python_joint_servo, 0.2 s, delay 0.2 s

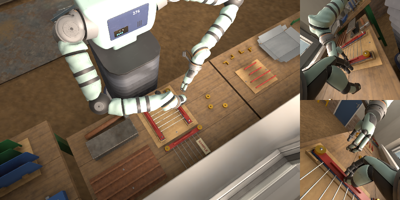R joints 56 18 -63 82 84 -64 -10, 417 91 32, 0 0 -100, 0 100 0, 1, tips 12 32 104, 20 46 105, 5 46 104. L joints 48 74 -76 129 50 -38 36, 354 174 62, 0 -1 -100, -55 83 -1, 38, tips 13 -14 104, 20 -65 105, 5 -65 106. Torso joints 232. Base. Camera 709 -263 1001, -37 22 -90, 52 85 0
right.servo_j([0.984, 0.314, -1.103, 1.436, 1.458, -1.108, -0.168])
right.gripper.move(0.001)
right.move_thumb(0.012, 0.032, 0.104)
right.move_index(0.020, 0.046, 0.105)
right.move_middle(0.005, 0.046, 0.104)
left.servo_j([0.830, 1.289, -1.319, 2.247, 0.879, -0.669, 0.631])
left.gripper.move(0.038)
left.move_thumb(0.013, -0.014, 0.104)
left.move_index(0.020, -0.065, 0.105)
left.move_middle(0.005, -0.065, 0.106)
torso.move(0.232)
base.move(0.000, 0.000, 0.000)

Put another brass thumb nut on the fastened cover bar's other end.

right.servo_j([0.980, 0.313, -1.105, 1.432, 1.456, -1.105, -0.174])
right.gripper.move(0.000)
right.move_thumb(0.014, 0.050, 0.097)
right.move_index(0.017, 0.035, 0.101)
right.move_middle(0.004, 0.037, 0.100)
left.servo_j([0.837, 1.253, -1.225, 2.086, 0.903, -0.733, 0.821])
left.gripper.move(0.039)
left.move_thumb(0.013, -0.013, 0.104)
